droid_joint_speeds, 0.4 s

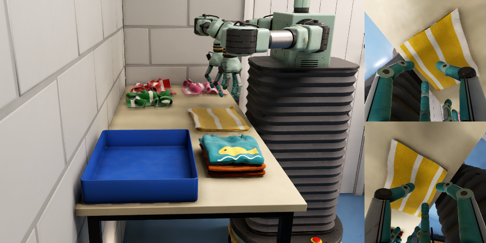R joints 91 19 -90 123 -122 109 73, 349 -29 139, -5 0 -100, -100 6 5, 52, tips 0 -34 147, 29 17 147, -30 17 147. L joints 92 36 -91 136 -121 107 64, 331 129 140, -5 -1 -100, 100 -2 -5, 52, tips 0 34 147, 30 -17 147, -29 -17 147. Torso joints 328. Base. Camera 600 1597 506, -5 -95 -31, -100 5 1

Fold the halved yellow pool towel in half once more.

[0.04, -0.11, -0.04, -0.01, 0.04, -0.06, -0.28, 0.64, 0.000, 0.000, 0.000, 0.000, 0.000, 0.000, 0.000, 0.000, 0.000, 0.01, 0.08, -0.02, -0.05, -0.03, 0.01, 0.01, 0.63, 0.000, 0.000, 0.000, 0.000, 0.000, 0.000, 0.000, 0.000, 0.000, 0.000, 0.000, 0.000, 0.000]
